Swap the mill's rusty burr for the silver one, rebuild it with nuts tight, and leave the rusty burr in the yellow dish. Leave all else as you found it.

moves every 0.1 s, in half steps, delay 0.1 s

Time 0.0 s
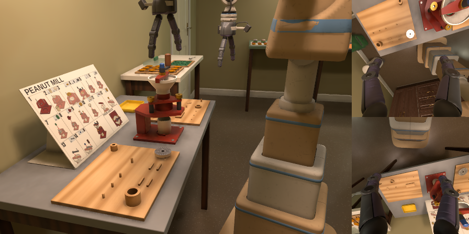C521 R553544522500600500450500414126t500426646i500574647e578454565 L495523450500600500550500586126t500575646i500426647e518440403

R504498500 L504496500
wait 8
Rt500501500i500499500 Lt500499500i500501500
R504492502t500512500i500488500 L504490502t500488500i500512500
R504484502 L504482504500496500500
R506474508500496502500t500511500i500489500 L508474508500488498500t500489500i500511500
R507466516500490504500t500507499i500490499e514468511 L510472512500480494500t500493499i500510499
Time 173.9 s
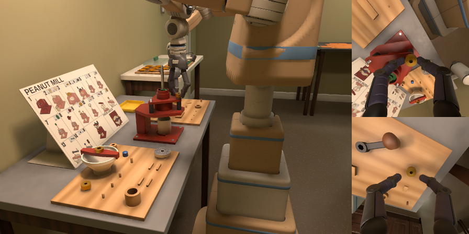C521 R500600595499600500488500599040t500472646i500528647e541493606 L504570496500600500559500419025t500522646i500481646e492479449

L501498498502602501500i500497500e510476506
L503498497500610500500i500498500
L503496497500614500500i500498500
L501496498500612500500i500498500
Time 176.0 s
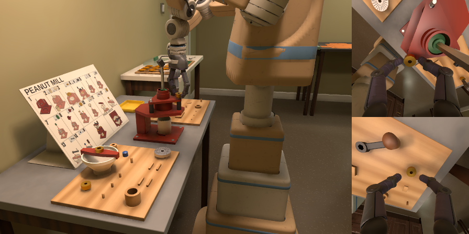C521 R500600595499600500488500599040t500472646i500528647e541493606 L504570496500600500438500579032t500524646i500476646e498466452

L501498496500498500500t500495500i500504500
L501498498500492500500t500496500i500504500
L501498498500474500500t500496500i500499500
L501498498502452500500t500499499i500503499
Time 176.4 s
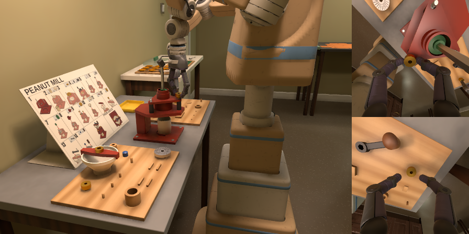C521 R500600595499600500488500599040t500472646i500528647e541493606 L504570496500600500432500573024t500520646i500479647e497467452

L501498498502422500500t500494497i500511496
L501498498500400500500t500489496i500520493
L501496498498390500500t500487495i500521492
L501496498500390500500
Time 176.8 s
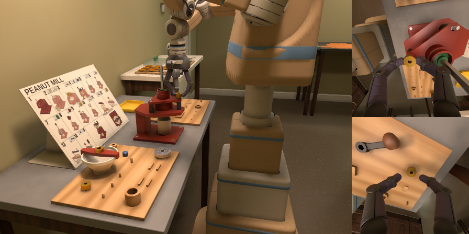C521 R500600595499600500488500599040t500472646i500528647e541493606 L504570496500600500401500514021t500518645i500481646e494472450

L501498498500386500500
L500496498500386500500e493520498
L500496498500386500500
L501496498500388500500
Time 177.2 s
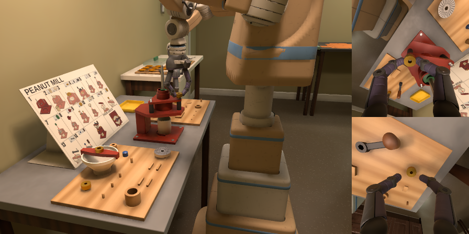C521 R500600595499600500488500599040t500472646i500528647e541493606 L504570496500600500430500428021t500518645i500481646e492476449

L500496498500388500500e498510500
L500498500500388500500e500500502
L500496500500388500500e503496503
L500496498500390500500e500500500
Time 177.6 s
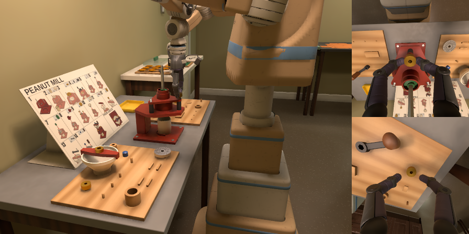C521 R500600595499600500488500599040t500472646i500528647e541493606 L504570496500600500495500400020t500519645i500482646e492478449

L500496498500386500500
L500496498500392500500
L500496498500422502500e498506499
L501498498500456502500
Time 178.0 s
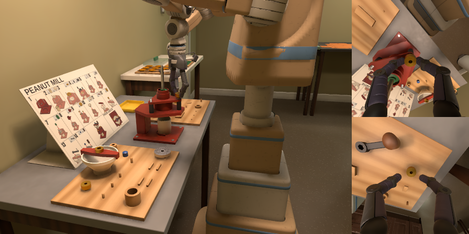C521 R500600595499600500488500599040t500472646i500528647e541493606 L504570496500600500563500422020t500519645i500482646e491480448

L501494498500482500500e505486503
L500492498
hold
hold
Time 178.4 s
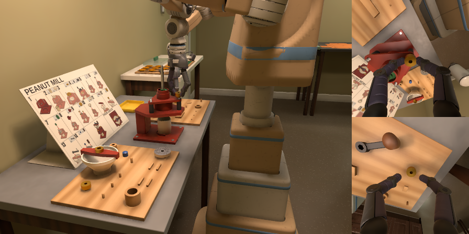C521 R500600595499600500488500599040t500472646i500528647e541493606 L504569496500600500569500428020t500519645i500482646e492478449

L501496498
hold
L501494498
L501486498
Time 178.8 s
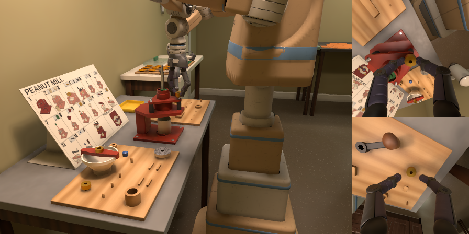C521 R500600595499600500488500599040t500472646i500528647e541493607 L504569496500600500569500428020t500519645i500482646e492478449

L501476498i500517493
L501472498
L501474498e503478497
L503482497
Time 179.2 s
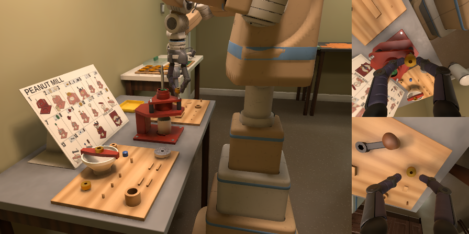C521 R500600595499600500488500599040t500472646i500528647e541493606 L504564496500600500569500428020t500519645i500482646e492474448

hold
hold
hold
R501484496500502500500t500488500i500512500 L501484498
R502470491500506500500 L501466498
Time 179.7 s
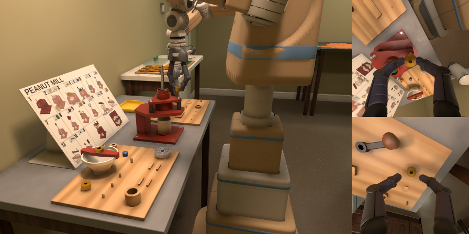C521 R500600595499600500488500599040t500472646i500528647e541493607 L504563496500600500569500428020t500519645i500482646e492473448

R501460477499516496500 L501442496e510460489
R499460461499528494500 L501422496e519436487
R497464453497534495500 L501410494e525430484
R496470451497536495500t500499500 L500404492500502500500e530428480
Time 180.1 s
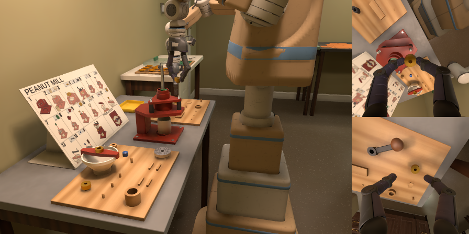C521 R500592590501600499503501600063t500460646i500539647e540489605 L504550496500600500569500428020t500519645i500482646e496461445

R498474451496536493500 L499404488500506500500e533428475
R496474451496536493500 L493406481500508500500e532436472
R496476451497536495500 L486416468500512500500e528444462
R498476451497536495500 L481432455500520500500e526448455
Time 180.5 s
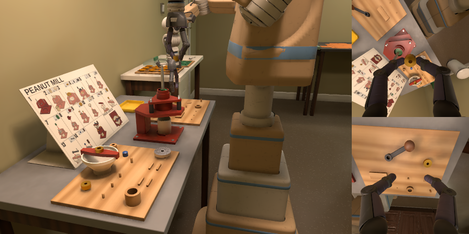C521 R499587580505600495530503595063t500459646i500539647e537488602 L502530493500600501566501425020t500519645i500482646e503446437

R498474449496536493500 L476470442498524500500e508470451
R498474451496536493500 L473508439498526500500e489498453
R496474451497536495500 L478524454500520500500e481510465
R497474453497536495500 L486524468500514500500
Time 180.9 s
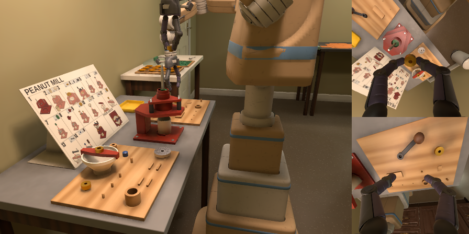C521 R498582569508599491555504583064t500459646i500539647e534487599 L497526482500600500551500414020t500519645i500482646e502443426

R499476453495536495500 L491526473498512500500
R499476453495536495500 L491532471498512500500
R498474451495536495500 L482546459500518500500
R498474449495536495500 L473564441500526500500
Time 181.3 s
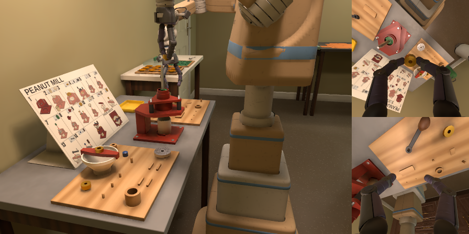C521 R497577559508599485575504566064t500459646i500539647e532487597 L494533476500600500543500410020t500519645i500482646e498447422

R498476451495536495500 L469574431500530500500
R498474451495536495500 L468578430500530502500
R499474453493536498500 L469578431500530502500
R498474451494538499500 L468580430500532502500
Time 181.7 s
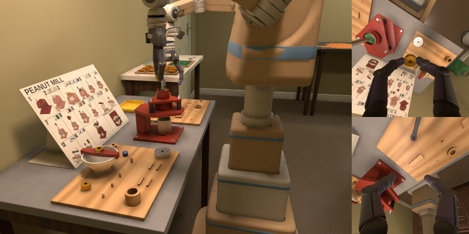C521 R496572547506597478592503540064t500459646i500539647e531487596 L486552460500600500519500402020t500519645i500482646e491457411

R499474453493538498500 L469580431500532502500
R499474453493536498500 L466580430499532502500
R499476453494536499500 L467578432499530502500
R500476451494536499500 L467578432500530500500e488570451
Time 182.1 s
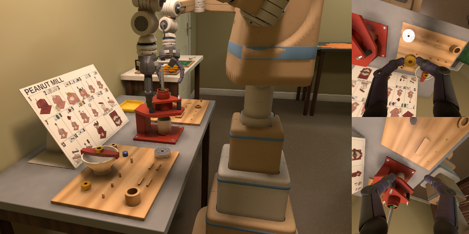C521 R495567538501597474599503516064t500459646i500539647e530488595 L479568447499600500498500400020t500519645i500482646e487469401

R500474451492536500500 L470578435500530500500e491582447
R499474453492536500500 L473578441499528502500e495582456
R499474455492536500500 L478576454499522504500e499582463
R501476454492538500500 L485576465500516502500e499570480
